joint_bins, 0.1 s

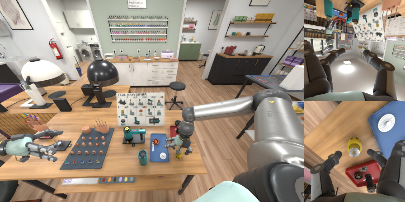R joints 97 67 -125 122 -65 -12 103, 376 -345 70, -1 -1 -100, 78 63 -1, 63, tips 0 -41 145, 23 97 134, 0 39 146, -23 102 129. L joints 81 70 -93 87 -30 55 -37, 584 265 294, 17 -93 -34, 98 17 0, 44, tips 0 31 145, 23 -101 131, 0 -30 147, -23 -101 131. Torso joints 770. Base. Head -24 36. Camera 135 -35 732, 74 -32 -59, -40 -92 0

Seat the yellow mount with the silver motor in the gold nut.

118 128 135 125 129 125 125 129 128 128 128 128 128 128 128 128 128 128 128 128 128 128 128 128 128 128 128 89 128 128 128 128 128 128 128 128 128 128 128 128 128 128 128 128 128 128
